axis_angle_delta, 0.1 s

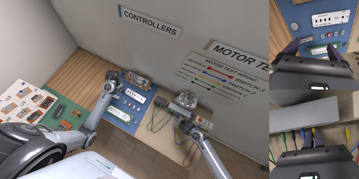R 464 -266 52, 42 -1 -91, -1 -100 0, 11. L 418 273 179, 2 -6 -100, -37 -93 5, 94. Base. Camera 208 26 959, 31 17 -93, 47 -88 0

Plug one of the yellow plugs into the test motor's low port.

right position: 2.2 0.0 0.6; rotation: 0.11 -0.97 -0.20 2.7; gripper: 0.0
left position: -0.1 0.0 0.0
base: 0.0 0.0 0.0
